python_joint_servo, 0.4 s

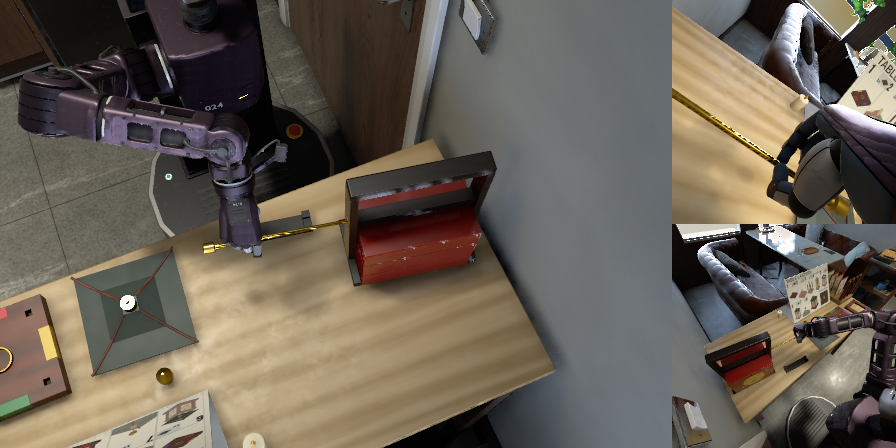R joints 147 25 -120 104 102 -73 85, 483 -60 157, 0 2 -100, 97 -26 0, 0, tips 15 30 90, 16 43 92, 5 38 53, -8 36 47, -18 35 43. Torso joints 410. Base. Camera 945 -103 1301, -36 14 -92, 38 92 0
arm.servo_j([2.558, 0.429, -2.096, 1.814, 1.774, -1.282, 1.478])
arm.gripper.move(0.000)
arm.move_thumb(0.015, 0.030, 0.090)
arm.move_index(0.016, 0.043, 0.092)
arm.move_middle(0.005, 0.038, 0.053)
arm.move_ring(-0.008, 0.036, 0.047)
arm.move_little(-0.018, 0.035, 0.043)
torso.move(0.410)
base.move(0.000, 0.000, 0.000)

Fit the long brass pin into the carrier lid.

arm.servo_j([2.588, 0.382, -2.143, 1.791, 1.815, -1.237, 1.472])
arm.move_thumb(0.016, 0.039, 0.085)
arm.move_index(0.018, 0.033, 0.084)
arm.move_middle(0.005, 0.038, 0.052)
